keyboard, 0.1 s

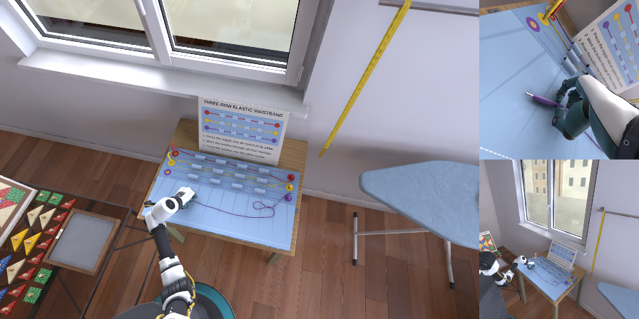R -242 1120 392, 22 97 -4, 20 0 98, 0, tips 17 37 105, 23 55 107, 6 44 70, -10 40 62, -21 39 56. Base. Camera 1118, -1 88 48, 100 1 0

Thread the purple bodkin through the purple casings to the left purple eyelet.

> r4 thumb 0 -1 1 middle 0 0 -1 ring 0 0 -2
